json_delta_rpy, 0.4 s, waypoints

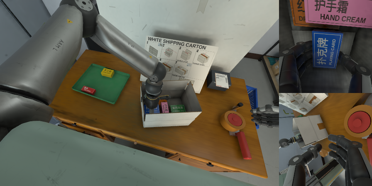R 459 -421 203, 16 75 -64, -13 -62 -77, 15, tips 0 -18 145, 23 15 146, 0 15 147, -23 15 146. L 429 38 55, -1 0 -100, -95 -30 1, 53, tips 0 36 145, 23 -35 147, 0 -35 146, -23 -35 146. Base. Head 15 57. Camera 122 16 702, 52 14 -84, 26 -96 0

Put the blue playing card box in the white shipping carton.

{"right": {"position": {"x": 0.4, "y": -0.2, "z": -0.2}, "thumb": {"thumb_x": 0.0, "thumb_y": 0.4, "thumb_z": -0.1}, "index": {"index_x": 0.0, "index_y": 0.3, "index_z": 0.1}, "middle": {"middle_x": 0.0, "middle_y": 0.3, "middle_z": 0.1}, "ring": {"ring_x": 0.0, "ring_y": 0.3, "ring_z": 0.1}}, "left": {"position": {"x": 0.7, "y": 0.0, "z": -0.7}, "grip": 0.44, "thumb": {"thumb_x": 0.0, "thumb_y": 1.1, "thumb_z": 0.0}, "index": {"index_x": 0.0, "index_y": -1.0, "index_z": 0.0}, "middle": {"middle_x": 0.0, "middle_y": -1.0, "middle_z": 0.0}, "ring": {"ring_x": 0.0, "ring_y": -1.0, "ring_z": 0.0}}, "base": {"forward": 0.1, "left": 0.0, "turn_left": 0.0}, "head": {"pan": -0.1, "tilt": -0.1}}
